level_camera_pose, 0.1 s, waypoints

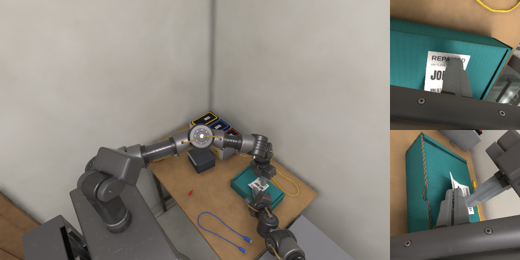R 251 930 537, 2 37 93, 41 -85 34, 1. L 301 940 583, 17 96 -20, 62 -26 -74, 0. Base. Camera 1018, -2 70 71, 100 3 0
R563732384502537593541415534001 L575735396517596480562474426000 B500500500

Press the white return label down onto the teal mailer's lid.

R563732384501538593541415534012 L575736396517596480562474426000 B500500499
